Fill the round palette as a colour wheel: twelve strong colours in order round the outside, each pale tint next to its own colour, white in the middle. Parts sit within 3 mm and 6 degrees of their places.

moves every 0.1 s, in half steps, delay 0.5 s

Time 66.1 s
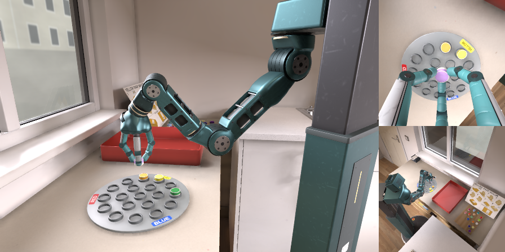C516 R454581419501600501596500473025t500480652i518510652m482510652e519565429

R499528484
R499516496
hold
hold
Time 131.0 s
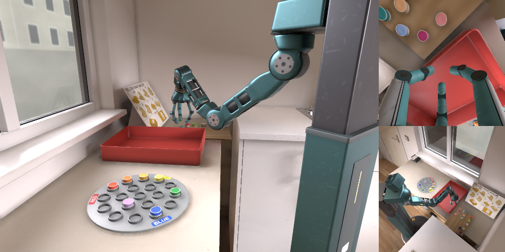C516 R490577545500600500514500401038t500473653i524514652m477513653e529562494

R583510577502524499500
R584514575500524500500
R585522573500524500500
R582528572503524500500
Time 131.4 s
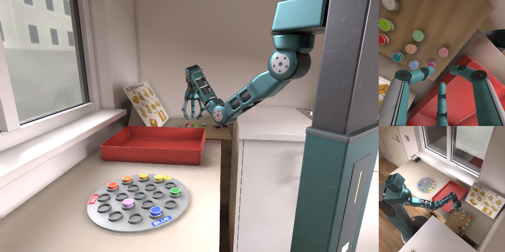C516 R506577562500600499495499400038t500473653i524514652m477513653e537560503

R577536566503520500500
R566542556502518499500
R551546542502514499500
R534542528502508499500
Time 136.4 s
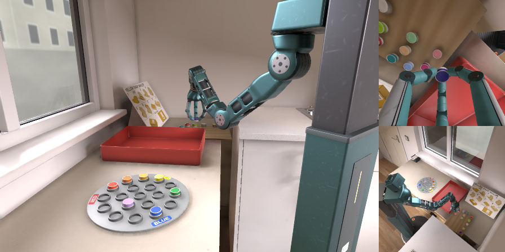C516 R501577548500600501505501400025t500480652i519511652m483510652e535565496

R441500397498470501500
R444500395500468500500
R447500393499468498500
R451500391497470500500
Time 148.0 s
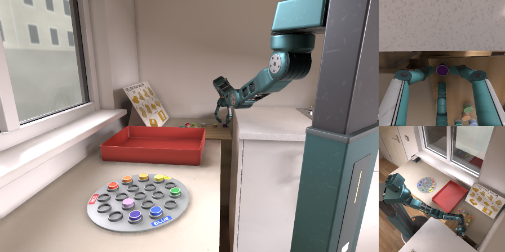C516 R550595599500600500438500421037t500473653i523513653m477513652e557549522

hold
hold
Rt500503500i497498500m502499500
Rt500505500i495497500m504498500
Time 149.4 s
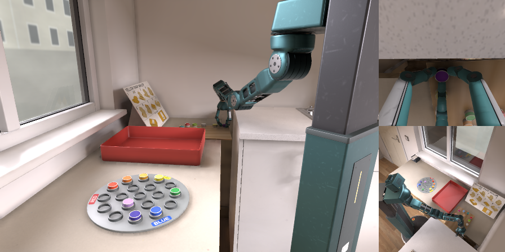C516 R551599599500600500438500421027t500478653i519511653m481511653e558549522

R496480498
R491468491501498502500
R484458487501496502500
R470452475500494500500
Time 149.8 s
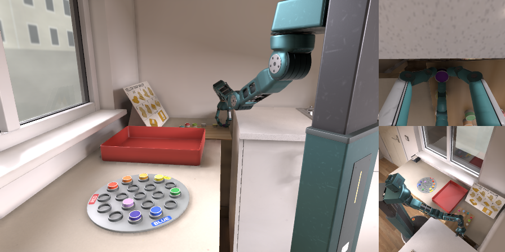C516 R551599599500600500438500421025t500479652i518510652m482510652e558549522

R454448462499490498500
R438448446499484498500
R427452437500482500500t500509496i488493494m510494495
R419460430498480501500t500510496i487492494m512493495
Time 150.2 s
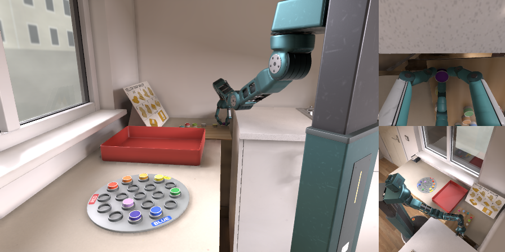C516 R549595598500600501439500421025t500479652i518510652m482510652e557550521

R418468428497478500500t500511495i486491493m513493494
R416478425497476500500
R417484423500476500500i486491493
R416490422500476500500i486491493
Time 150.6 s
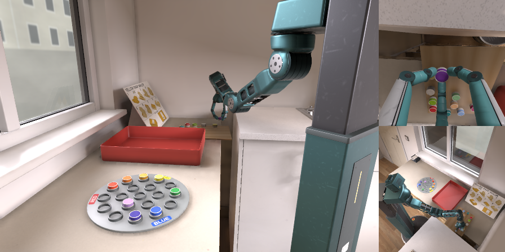C516 R539584589500600501446501416025t500479652i518510652m482510652e551554517

R418494421498476501500t500510496i487492494m511493494
R418498418498474501500t500508497i490494495m508495496
R420500417498474501500
R422500416500474500500i490493495
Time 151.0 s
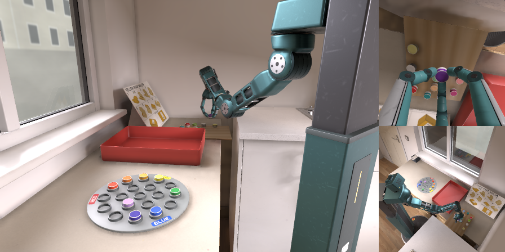C516 R522578574500600500460500409025t500479652i518510652m482510652e542558509

R423500414499474498500
R427500412499472498500
R427500409498472501500
R430500407498472501500
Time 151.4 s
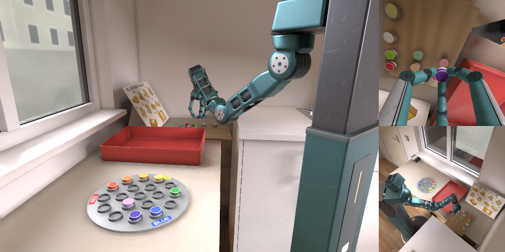C516 R506577557500600501477501403025t500479652i518510652m482510652e534561500

R433500408498472501500
R435500404500472500500
R439500401500472500500
R443500401498472501500
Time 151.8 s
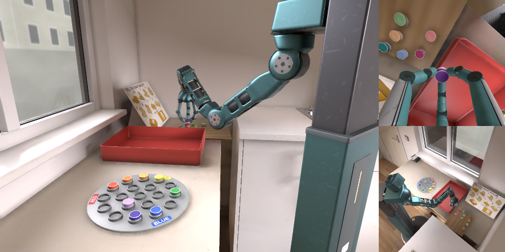C516 R490577540501600501496501400025t500479652i518510653m482510652e527564489

R446500398498472501500
R450500396498472501500
R454500396500472500500
R456500394500472500500
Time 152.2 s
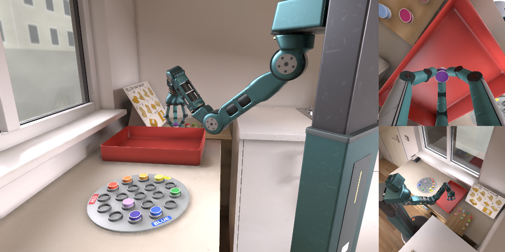C516 R477577520500600501515501401025t500479652i518510653m482510652e521565478

R459500392500472500500
R463500391498472501500
R468500391498472501500
R469498390498472501500
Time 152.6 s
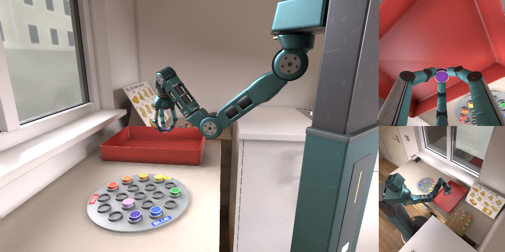C516 R466577499500600500535500406025t500479652i518510653m482510652e518565467

R471498389500472500500
R475500388500472500500i490493496
R479500386500474500500i490493496
R482500386498474501500i490493496
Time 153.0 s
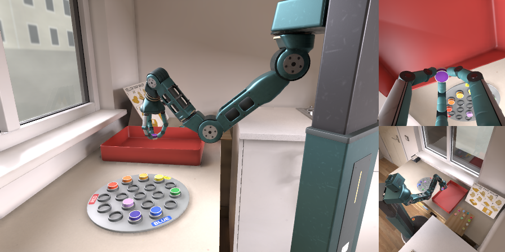C516 R458577477500600501553500415025t500479652i518510653m482510652e515565455

R482500386498474501500i490493495
R485502388497474500500i490493495
R486504385499474498500i490493495
R489508386500474500500i490492494m510494495
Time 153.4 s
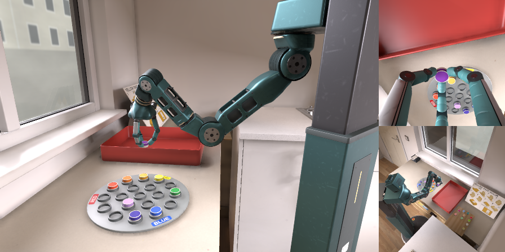C516 R453577454500600501568501427025t500479652i518510653m482510652e514563443

R490512385498474501500i490493495m509495496
R493516388498476501500i490492494
R494522390498478501500i490492495
R493530395498480501500t500510496i488492494m511494495
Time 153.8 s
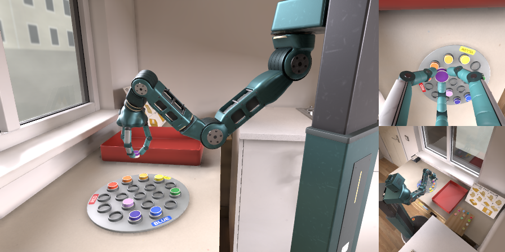C516 R449578430500600500581500441025t500479652i518510653m482510652e514560432

R495538401500482500500t500511495i487491493m512493494
R496542420500484500500i486490493m513492493
R498542441498488501500i486490493
R499538467498494501500i486490492
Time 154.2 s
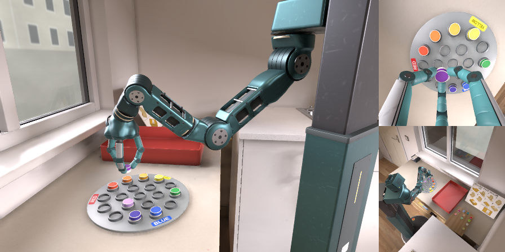C516 R447581407500600500590500456025t500479652i518510653m482510652e515556421

R499528484i486490493
R499516496t500508497i491493495m508495496
Ri491493495
Ri491492495
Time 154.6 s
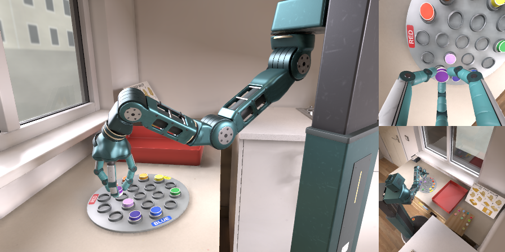C516 R447588388501600501595500468024t500479652i518510653m482510652e516553413

Ri491492495
R501502502i491492495
R501512502i491492495
R500522503i491492495
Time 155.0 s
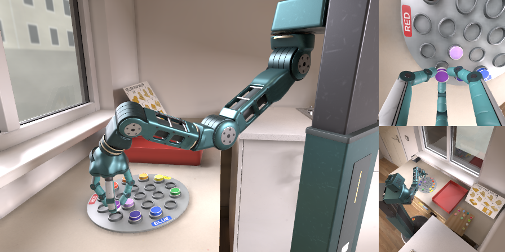C516 R446593385500600500595500469025t500479652i518510653m482510652e517554413

R500524503i491492495
R500522503i491492495
R500516500i491492495
R500510500i491492495
Ri491492495
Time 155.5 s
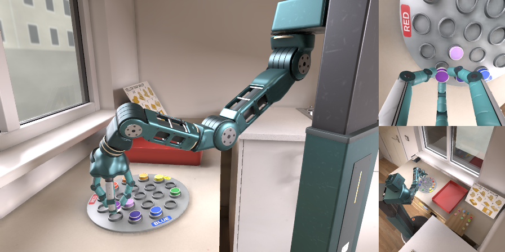C516 R446595385500600500595500469025t500479652i518510653m482510652e517554413

Ri491492495
Ri491492495
Ri491492495
Ri491492495
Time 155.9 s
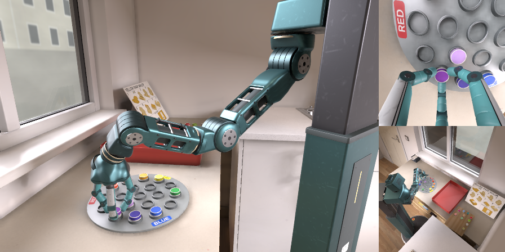C516 R446599386500600500595500469025t500479652i518510653m482510652e518555414

Ri491492495
Ri491492495
Rt500504499i495496498m504497499
Rt500501500i499500500m501500500
Rt500499500i501500500m499501500
Rt500499500i501501500m498501500
Rt500498499i502501499
Rt500497500i502501500m498501500
Rt500496500i503502500m497502500
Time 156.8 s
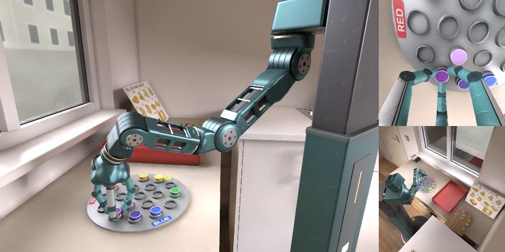C516 R446599386500600500595500469026t500479653i518511653m482510652e518555414

Rt500497500i503502500m498501500
Rm498501500
hold
R500494500
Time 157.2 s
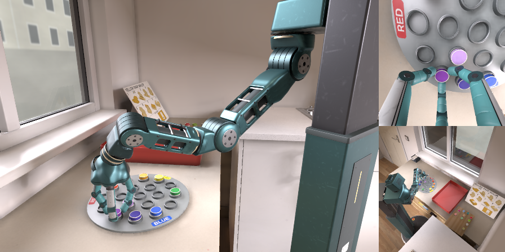C516 R446599385500600500595500469030t500477653i520512653m480512652e518555414

R501486502
R500474507
R501464516500502500500
R503454532500504500500
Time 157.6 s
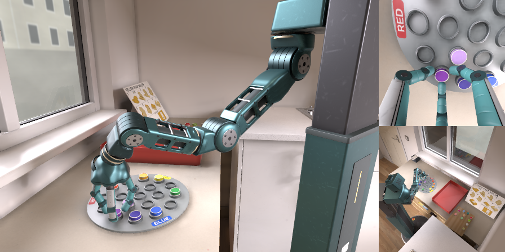C516 R446599385500600500595500469037t500473653i523513653m477513652e518555414

R505450550500508500500
R508448570500514500500
R509450589500518500500
R510458605500520500500
